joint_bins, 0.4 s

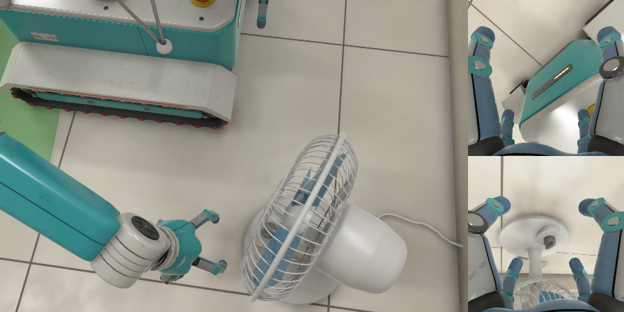R joints -11 22 18 87 55 -51 -98, 227 -482 136, 28 17 -94, 43 86 29, 96, tips 0 -56 123, 53 0 123, 0 53 123, -53 0 123. L joints 64 9 -82 96 -142 90 10, 288 -37 262, 0 0 -100, 0 -100 0, 126, tips 0 73 123, 73 0 123, 0 -73 123, -73 0 123. Torso joints 34. Camera 305 -555 839, -5 33 -94, 99 14 -1

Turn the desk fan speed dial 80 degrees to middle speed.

170 108 150 45 214 141 86 139 128 136 128 117 128 128 128 117 128 139 128 128 128 128 128 128 128 128 128 255 128 128 128 128 128 128 128 128 128 128 128 128 128
